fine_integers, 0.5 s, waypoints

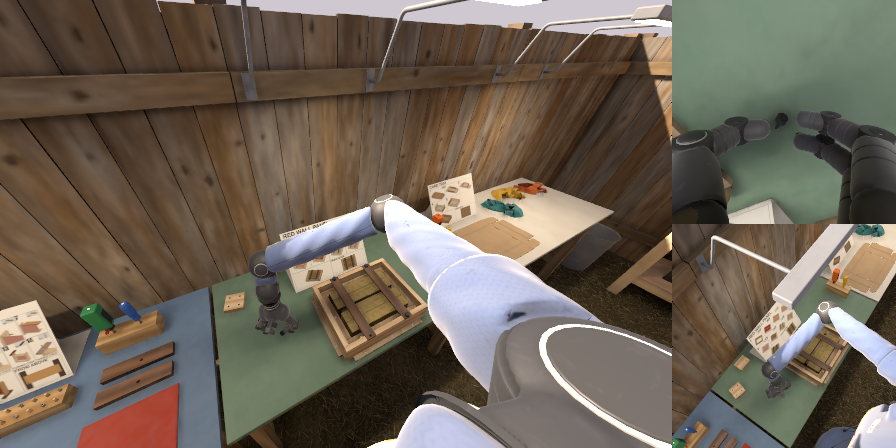R 651 -64 49, 0 0 -100, 54 84 0, 28, tips 0 -28 158, 15 23 159, -15 23 160. Base. Camera 135 -46 931, 71 -38 -60, -47 -88 0
65112,-6393,4942,8745,30135,-17,2832,0,-2796,15776,1517,2301,15944,-1517,2273,15968,0,0,0

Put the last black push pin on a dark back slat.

65086,-6542,3256,8744,30135,-17,2694,0,-2585,15888,1517,2392,16041,-1517,2360,16066,0,1,-3
